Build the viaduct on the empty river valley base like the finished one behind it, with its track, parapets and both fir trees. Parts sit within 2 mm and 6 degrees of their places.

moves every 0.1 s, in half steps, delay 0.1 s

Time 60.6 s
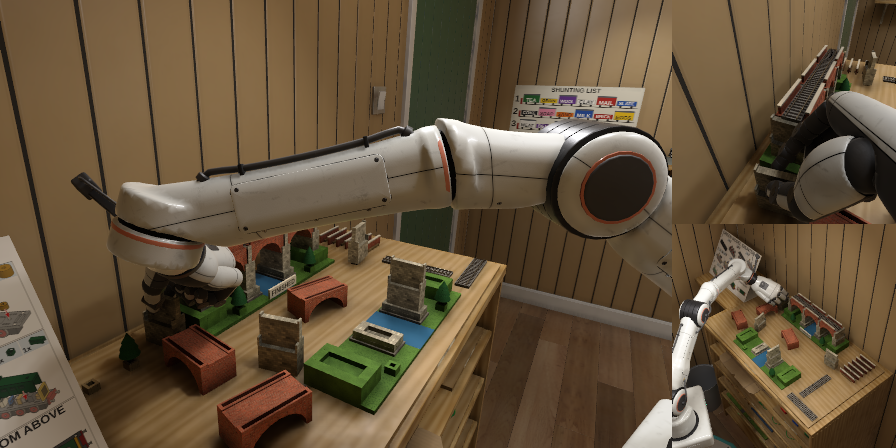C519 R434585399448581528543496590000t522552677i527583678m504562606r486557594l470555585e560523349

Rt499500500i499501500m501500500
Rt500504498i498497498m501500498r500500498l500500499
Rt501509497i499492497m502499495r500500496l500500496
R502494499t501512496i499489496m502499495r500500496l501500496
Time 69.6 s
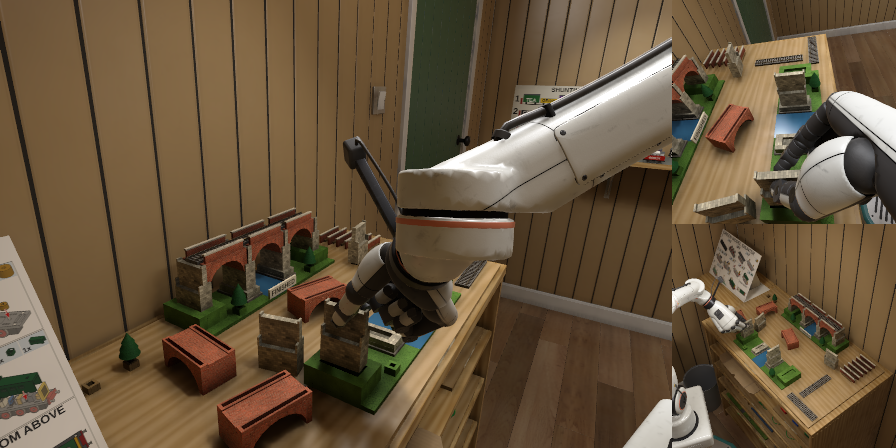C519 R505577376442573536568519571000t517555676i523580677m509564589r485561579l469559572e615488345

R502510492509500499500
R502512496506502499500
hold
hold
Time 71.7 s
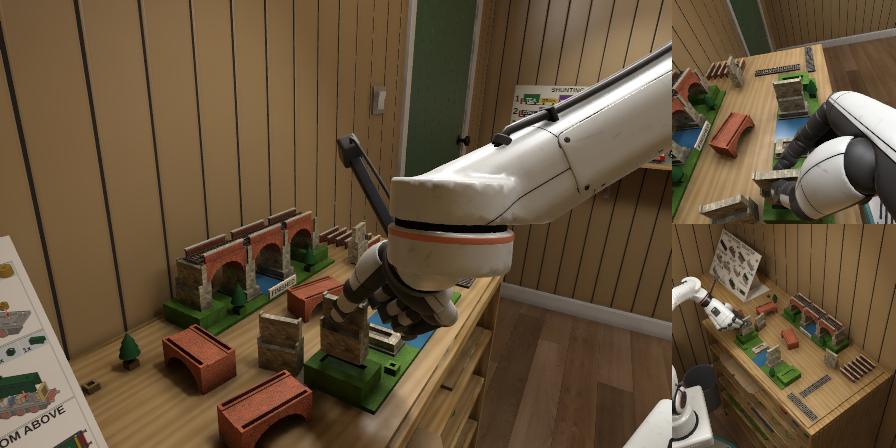C519 R504574375444571541571516569000t517554676i523580677m509564589r485561579l469559572e613488344

R503506501498502501500
hold
hold
hold
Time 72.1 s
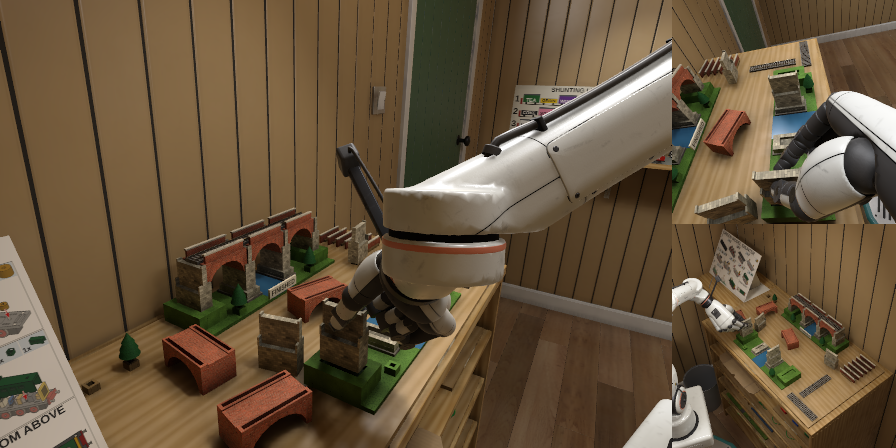C519 R504577375444572541572518567000t517554676i523580677m509564589r485561579l469559572e612489344

R501500502
R500502500
R502504499
R503504501
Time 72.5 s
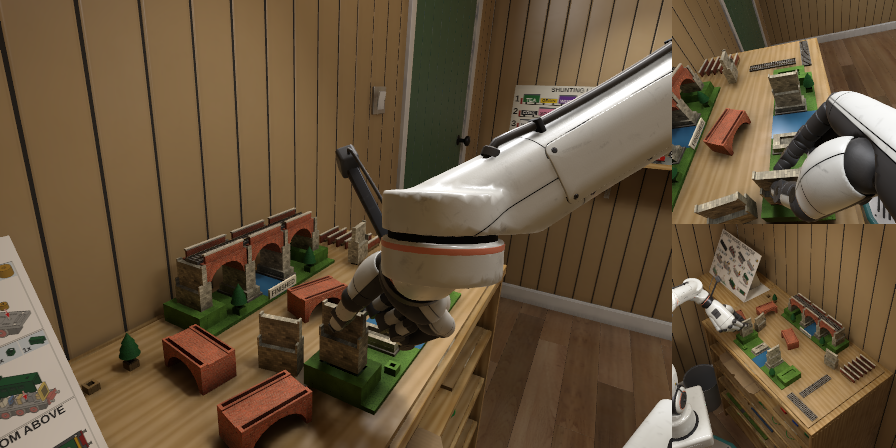C519 R504577375444572541572518567000t517554676i523580677m509564589r485561579l469559572e612489344

R503506501
R503506501
R503506501
R503504501
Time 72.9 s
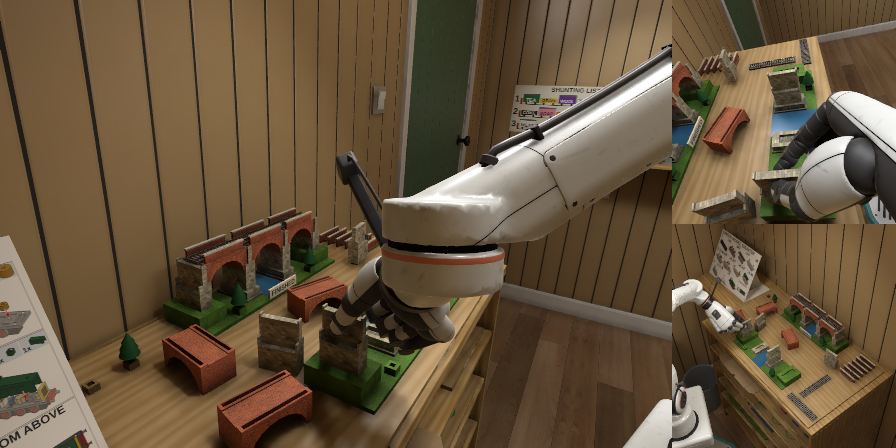C519 R504579375444572541572518567000t517554676i523580677m509564589r485561579l469559572e611489344

R503502501
hold
hold
R501500502t502509497i501494498
Rt500503499i500498499
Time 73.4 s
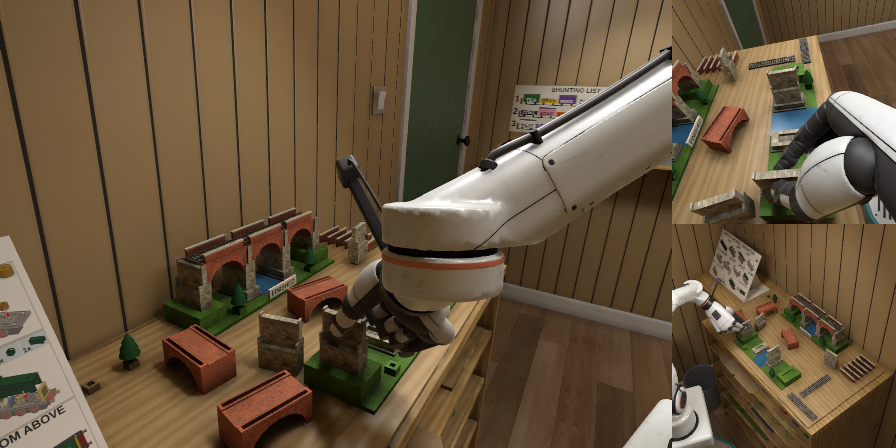C519 R504579375444572541572518567000t517554676i523580677m509564589r485561579l469559572e611489344

Rt500499500i500501500
Rt500498500i500501500
Rt500498500i500502500
Rt501498500i500502500
Rt500497500i499503500
Rt501496500m500499502r500499502l500499502
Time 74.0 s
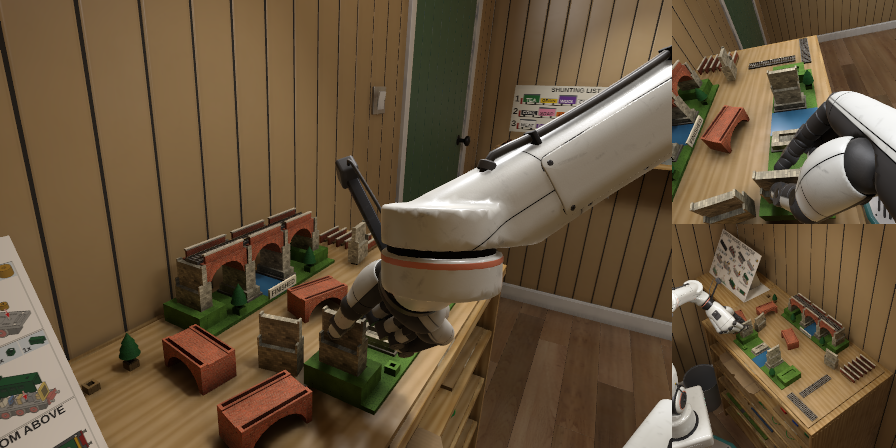C519 R504580375444572541572518567000t516552676i523583677m509564589r485561579l469559572e611489344

Rt502495501i499502501m500501505
Rt504496501m500499507r500497508l501497507
R503496501i500501501m499498511r500498505l501499504
R503488501i500501500r500498509l501498508
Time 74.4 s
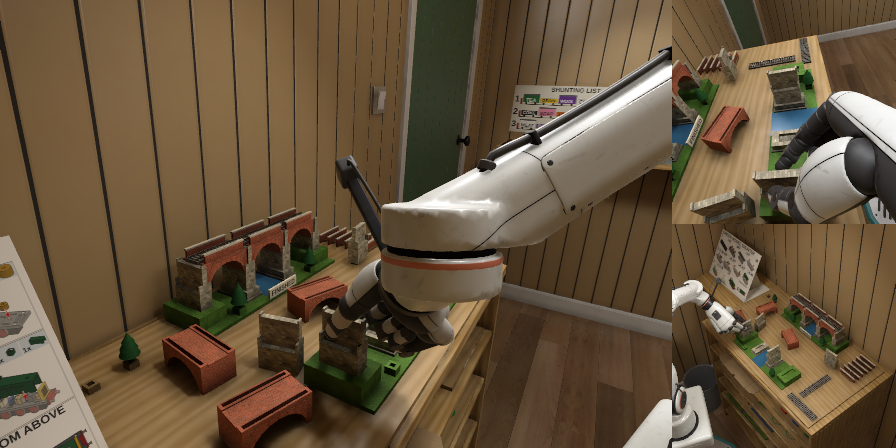C519 R504580375444572541572518567007t519547676i522586678m510564594r485559582l468558575e611489344

R503478501t501500500m499501505r500499507l501499506
R503464501m500500503r500499506
R500452500m500500503
R500458500r500500502l501500501
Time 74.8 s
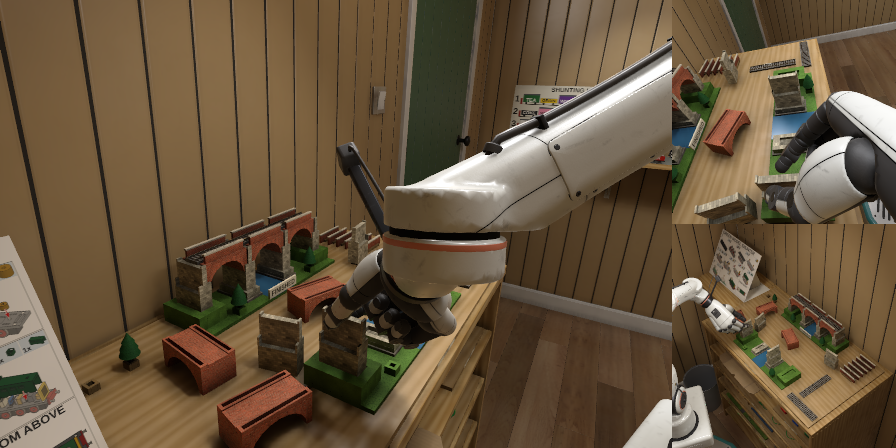C519 R504575375444572541572518567008t521546677i522587678m509563602r486557592l469555583e613488344

R501474502m500500502r500500501
R501486502
hold
hold
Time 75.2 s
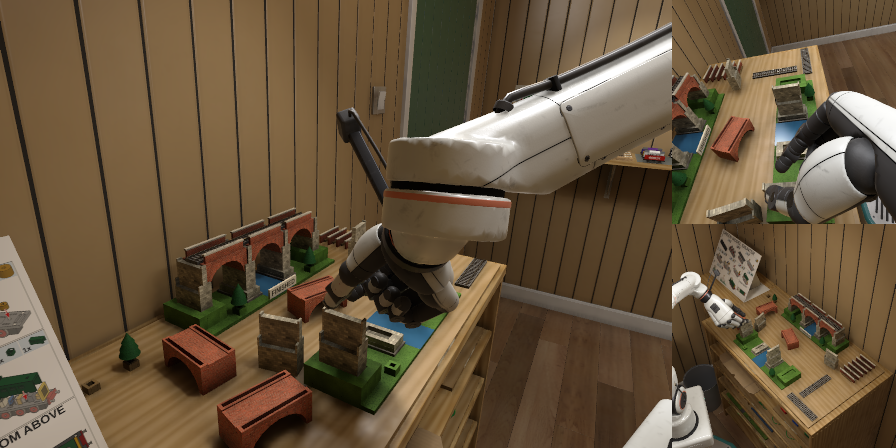C519 R504569375444572541572518567007t521546677i522587678m509562605r486557594l470555584e614488345

hold
Rt501498500i499503501m500500501
Rt500485503i500517503m499501516
Rt500464504i502535504m498513545
Rt500450500i507548500m497553566
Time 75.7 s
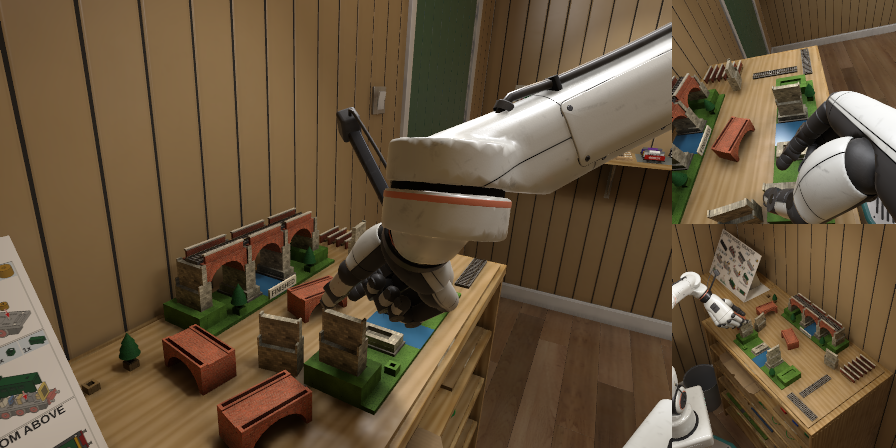C519 R504569375444572541572518567020t521538678i522597680m508561615r486557594l470555584e614488344

Rt501458497i509537498m498582554
Rt501471495i509527495m502572527
Rm503539504
Rm503513499
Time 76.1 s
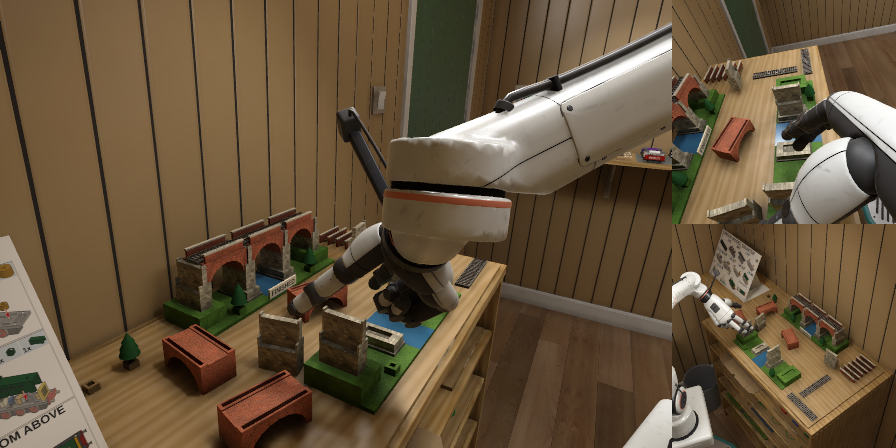C519 R504569375444572541572518567134t522488676i532645678m507642679r486557594l470555584e614488344

hold
Rm500502500
hold
R497500502499496498500t500510501i500495501m500494500
R487500505498490497500t500515501i500489501m500488500
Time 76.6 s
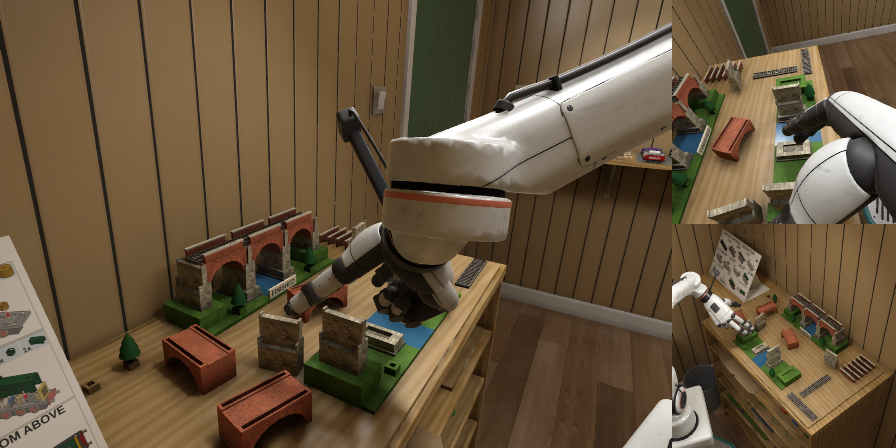C519 R504569375444572541572518567136t522485675i533648677m509649678r486557594l470555584e614488344

R467502510495480491500t500515501i500487501m500488500
R444504512492466486500t499512500i501489500m500488500
R427506514492456482500t499513500i501490500m500488500
R418506518492450479500t500513500i500490500m500488500
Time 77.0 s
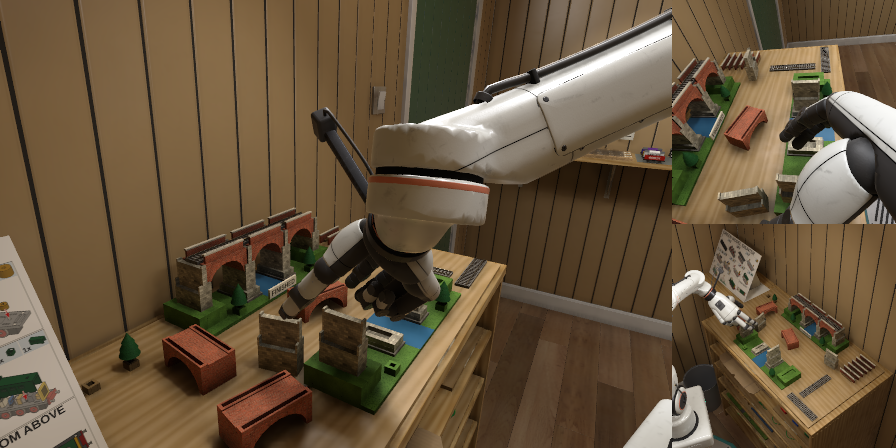C519 R496570376443577530562516577112t522502677i533634679m509636678r486557594l470555584e613488345

R413504518496448477500t500513500i500490500m500488500
R412504516498446476500t500511500i500490500m500488500
R409506514499446478500t500509500i500490500m500488500
R408506517501448478500t500509500i500489500m500488500
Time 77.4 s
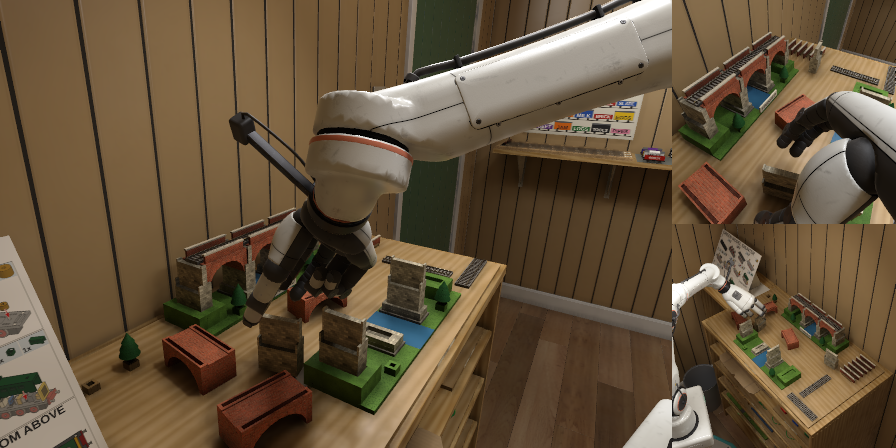C519 R478572378452588506531510595083t521517677i534621678m509620678r486557594l470555584e603491347

R409506514504448479500t500508500i500489500m500488500
R408506512506448478500t500508500i500488500m500488500
R407506510509448479500t500509500i500487500m500488500
R405508511511448482500t500509500i500493500m500495500
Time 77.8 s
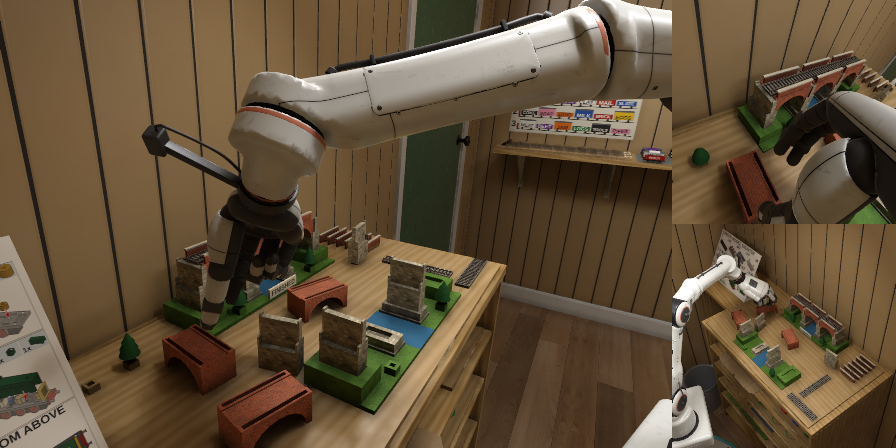C519 R458574380470595492494506600058t521527677i534608679m509605678r486557594l470555584e587498350

R408508509512450484500t500502500i500493500m500495500
R412506507514452485500t500503500m500498500
R415508505515454486500i500496499
R424512505516456491500t500501500i500499500
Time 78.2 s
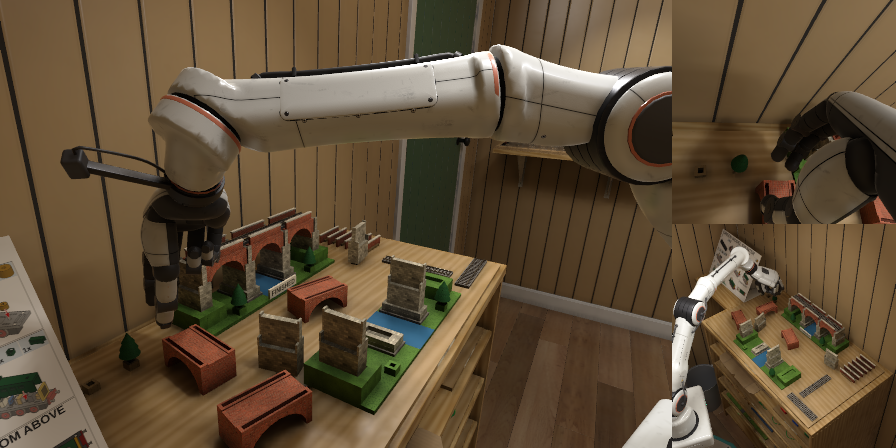C519 R439577382490599493457502590043t521534677i534597679m509597678r486557594l470555584e568513353

R439514503513462495500t500502500
R469518502508476498500t500501500i500501500
R492520498504488500500
R501510497
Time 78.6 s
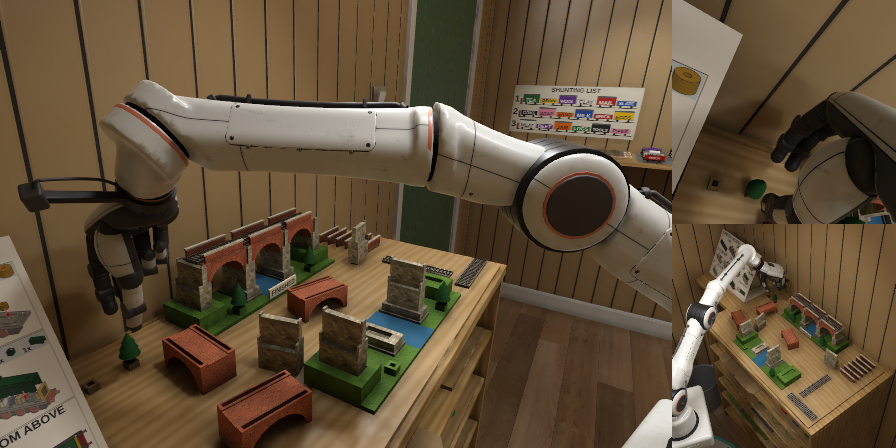C519 R427581384499600501434498576040t521536677i534597678m509597678r486557594l470555584e556529354

hold
hold
hold
R502508499
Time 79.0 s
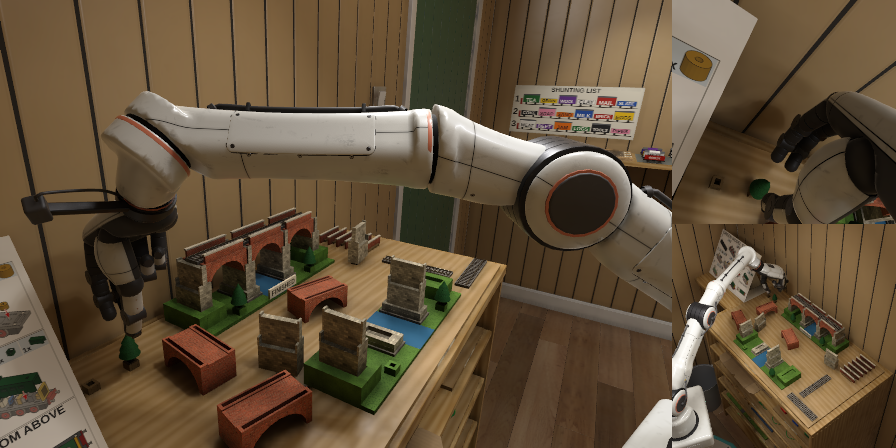C519 R426582384498600502433498574040t521536677i534597678m509597678r486557594l470555584e557528354

R502520499
R502534499
R503540501501500502500
R504540500
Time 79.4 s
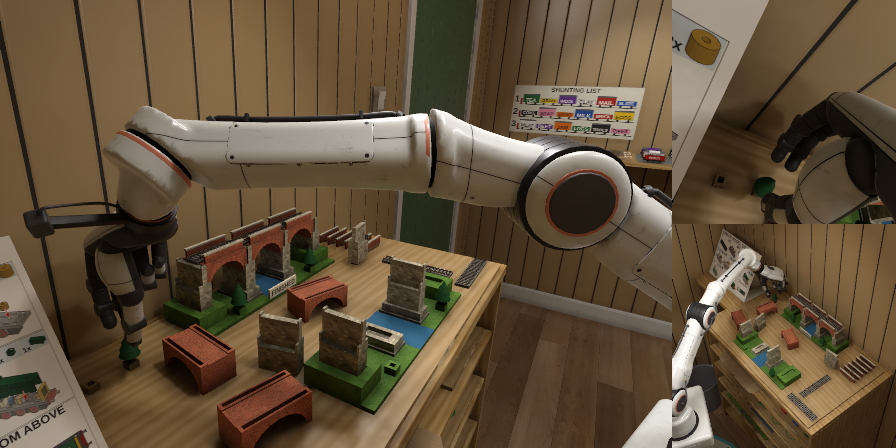C519 R426587384498600502433498574040t521536677i534597678m509597678r486557594l470555584e557528354

R504536500
R502526499
R502514499
R504504500
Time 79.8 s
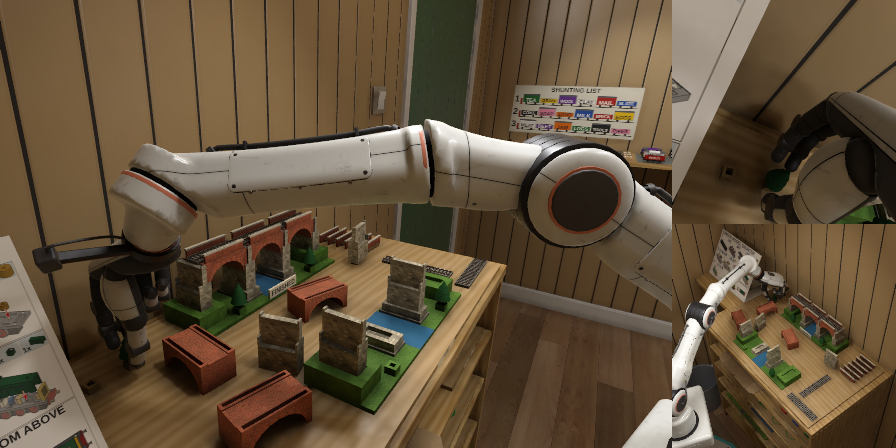C519 R426595384498600502433497574040t521536677i534597678m509597678r486557594l470555584e557527354

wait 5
R503496498
hold
hold
hold
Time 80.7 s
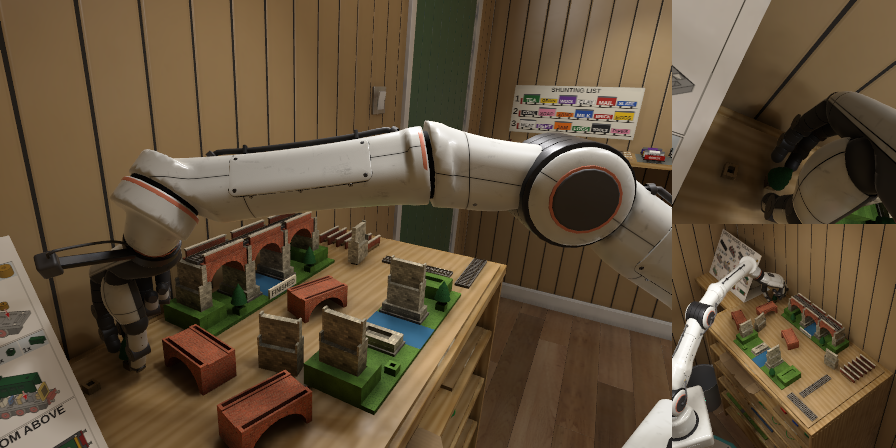C519 R426596384497600502433497574040t521536677i534597678m509597678r486557594l470555584e557527354

Rt500506500i500495500m500495500
hold
Ri500495500m500495500
Rt500505500i500495500m500495500
Rt500504500i500495500m500495500
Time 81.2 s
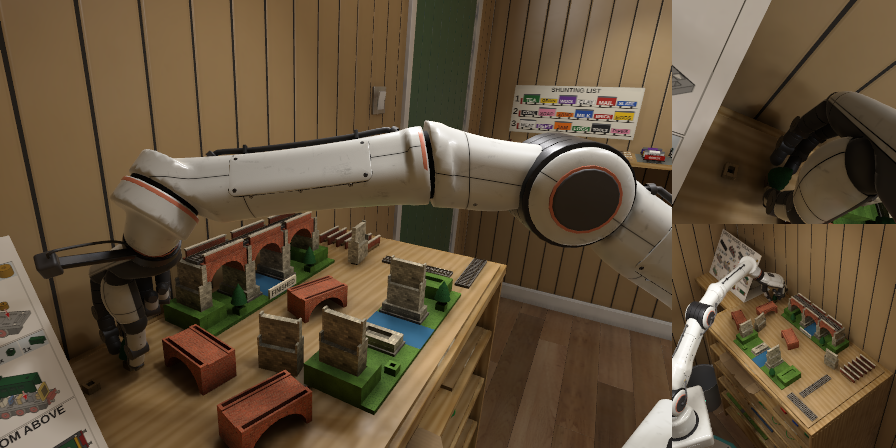C519 R426596384497600502433497574029t521542677i534592678m509592678r486557594l470555584e557527354

Rt500505500i500495500m500495500
Rt500501500i500495500m500495500
Rt500502499i500499499m500499499
Rt500506498i499498499m500498499r500500499l500500499
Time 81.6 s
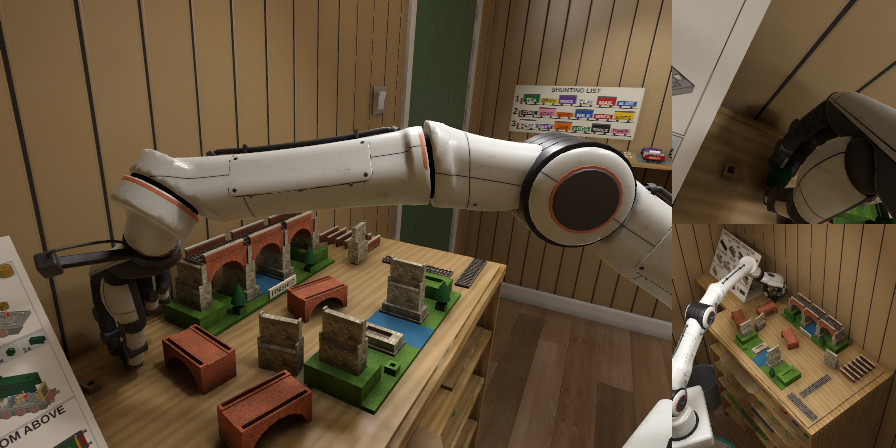C519 R426596384497600502433497574022t521544677i534587678m509587679r486557594l470555584e557527354

Rt501511497i499497499m500497498r500500496l501500496
Rt501511497i499496499m500496498
Ri499495499r500500496l501501496
Rm500495498r500500496l501501496
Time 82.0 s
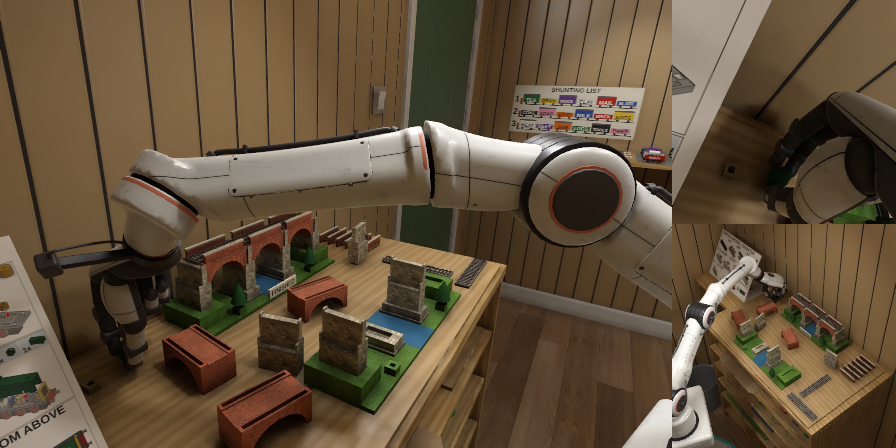C519 R426596384497600502433497574020t522546676i534587678m509587678r486557590l470555581e557527354

Rr500501496
R503494501r500501496l501501497
R503490501r500501496l500501497
R503486501
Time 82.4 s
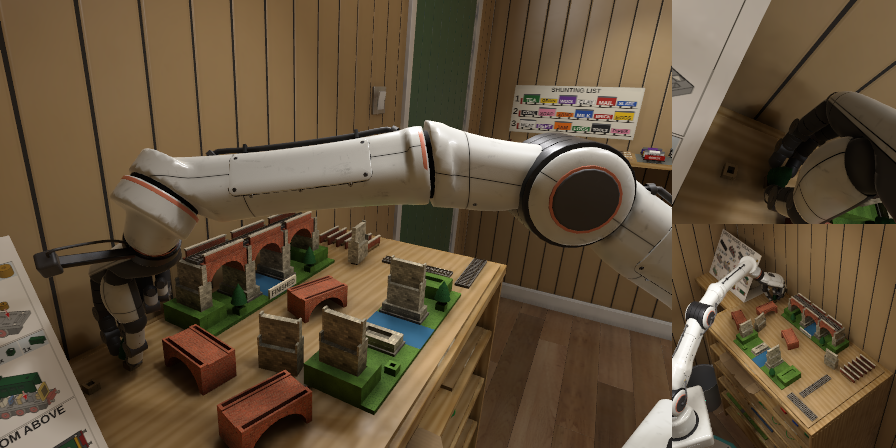C519 R426596384497600502433497574020t522546676i534587678m509587678r486558585l470557577e557527354

R503482498r500501496l500501497
R503478498
R502472499
R510462501t500509498i499494498r499502498l500501499
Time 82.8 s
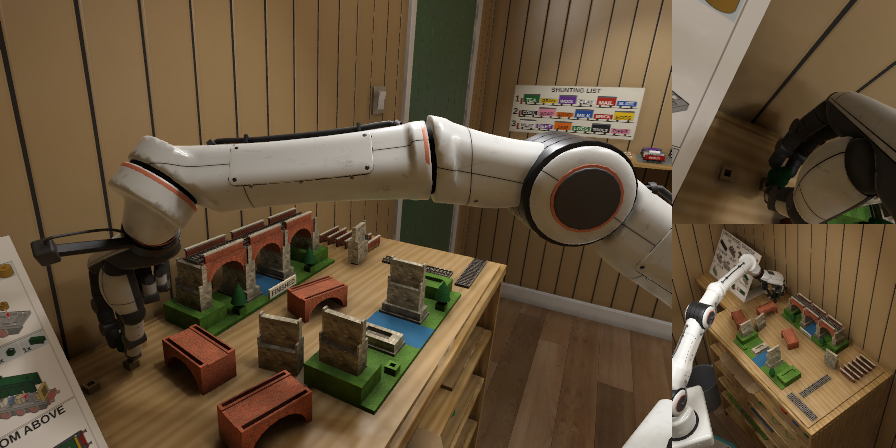C519 R426592383497600502433497574020t522546676i534587678m509587678r486558581l469558573e557527354

R525448499
R547446498
R572456497
R589468497
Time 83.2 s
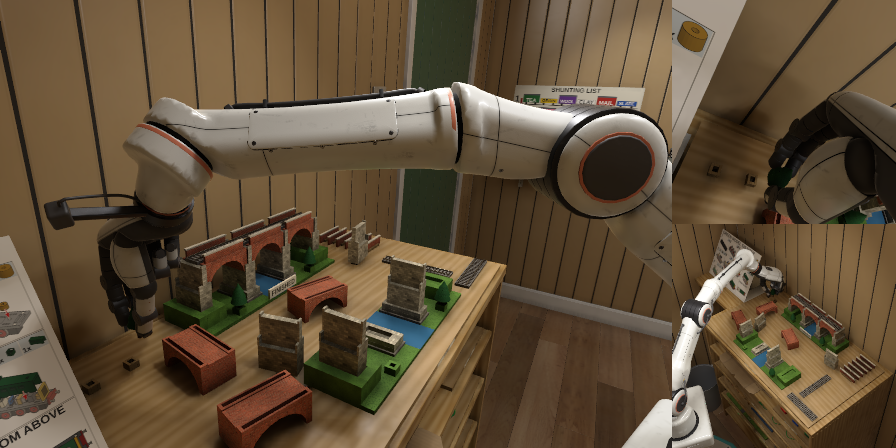C519 R433582383497600502433496574020t521546677i533587678m509587677r486560580l469559573e563520353

R597468497
R606466496
R615462495
R620460495
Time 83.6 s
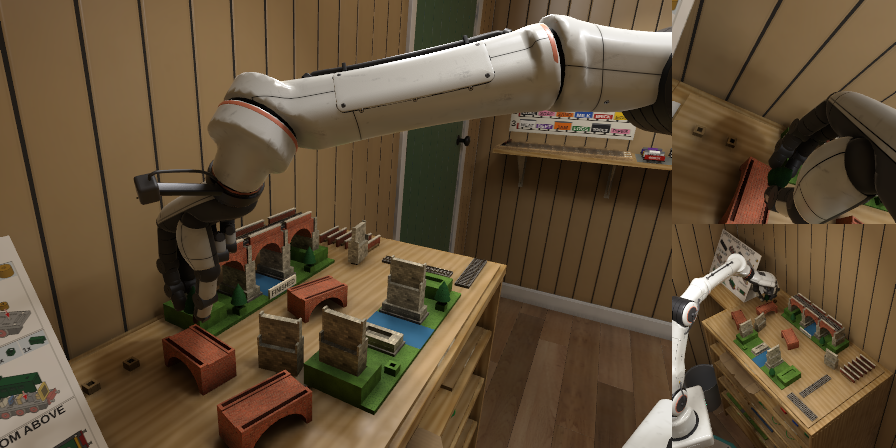C519 R455575383496600502433496574020t521546677i533587678m509587677r486560580l469559573e583501352

R620460495
R618462496
R621460497
R620460495
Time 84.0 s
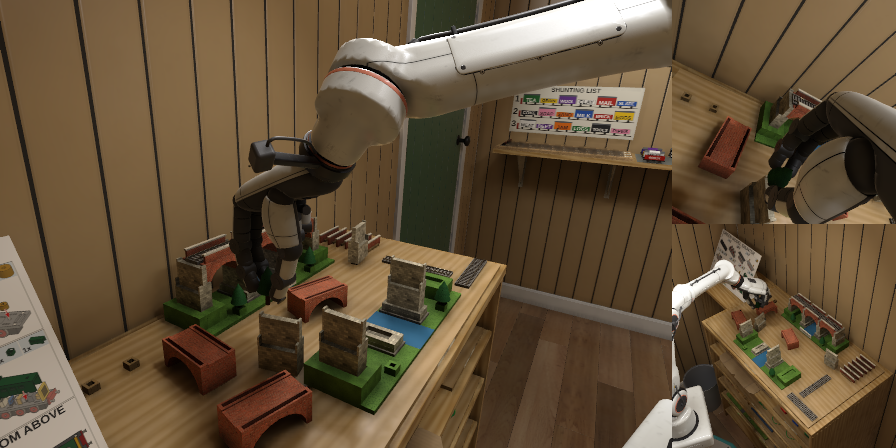C519 R481567381495600502433495574020t521546677i533587678m509587677r486560580l469559573e609489350

R623460496
R621464497
R619484498
R614512496
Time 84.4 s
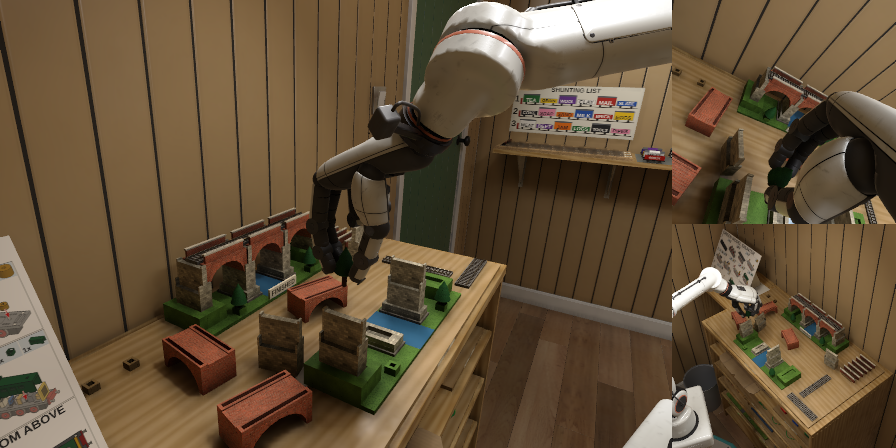C519 R507560380495600502433495574020t521546677i533587678m509587677r486560580l469559573e635486348

R586554496
R547594498
R517610502
R505600501
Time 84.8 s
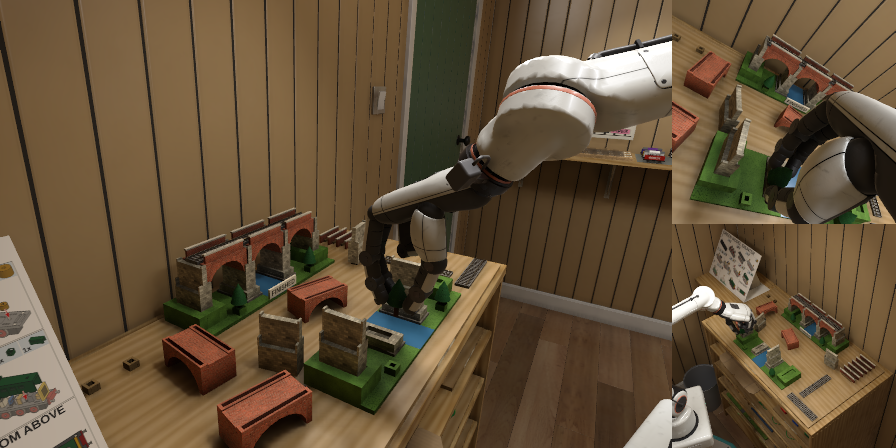C519 R523574380497600502433496574020t521546677i533587678m509587677r486560580l469559573e651488346

R503572501
R502544499t502510498i499495499m500496499r500501499
R500520500
R501506502
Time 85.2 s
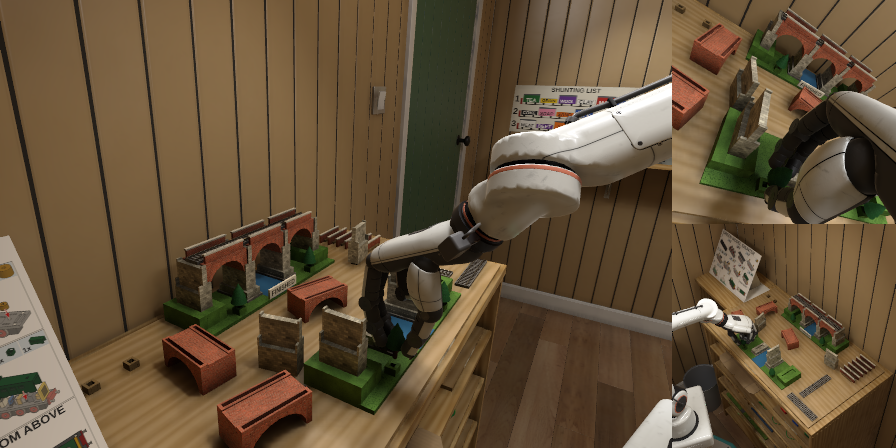C519 R523589380498600502433497574020t521546677i534587678m509587678r486560580l469559573e646487347

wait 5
R501500502
hold
hold
R500502500
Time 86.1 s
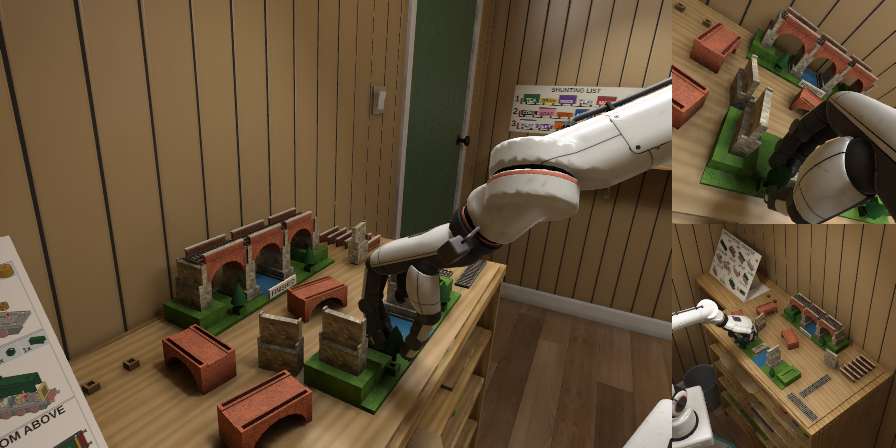C519 R523589380497600502433497574020t522546677i534587678m509587678r486561580l469559572e646487347

R498506501497500499500
R499508503
hold
R503502501
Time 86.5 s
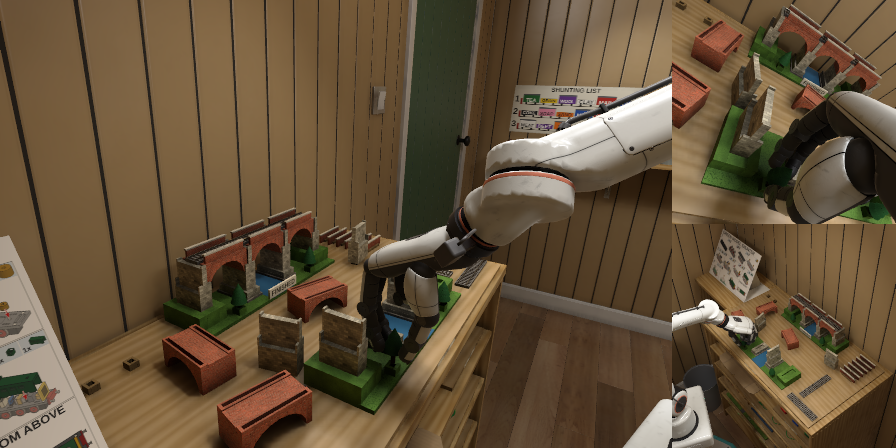C519 R522591380498600501433498574020t522546677i534587678m509587678r486561580l469559572e644487347

R503504501
R503504501
R503504501
R500508500
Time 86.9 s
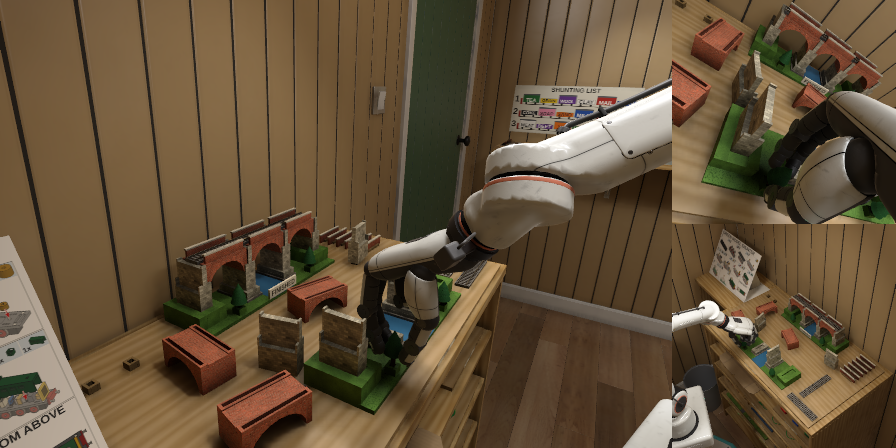C519 R522591380498600501433498574020t522546677i534587678m509587678r486561580l469559572e644487347

R500510500
R503508501
R503506501
hold
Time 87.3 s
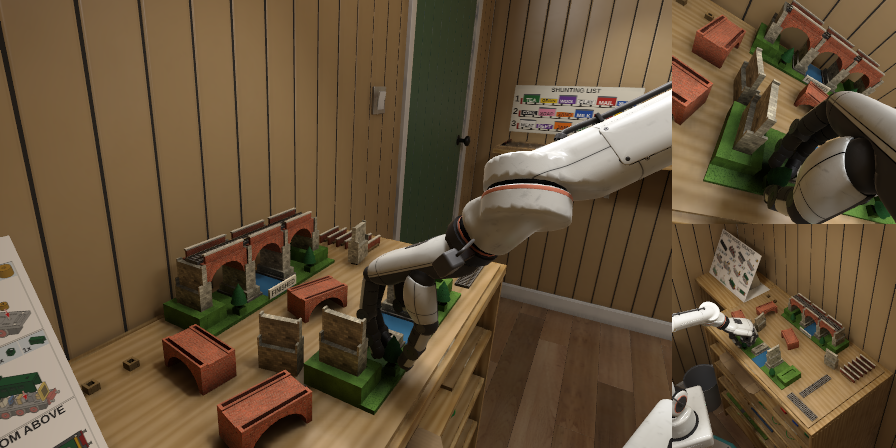C519 R522593380498600501433498574020t522546677i534587678m509587678r486561580l469559572e643487347

hold
hold
Rt500505499i500497499m500498499
Rt500501500i500499500m500499500
Rt500499500i500501500m500501500
